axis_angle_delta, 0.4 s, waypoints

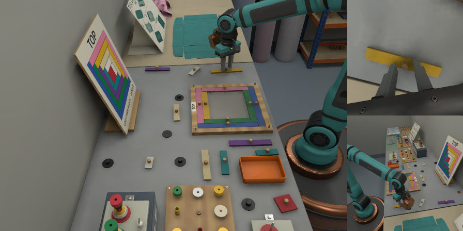R 471 -247 28, 0 0 -100, 85 53 0, 30. Camera 638 907 767, 7 -74 -67, -100 -3 -6

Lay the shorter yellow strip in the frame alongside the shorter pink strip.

position: 0.0 0.0 -0.6
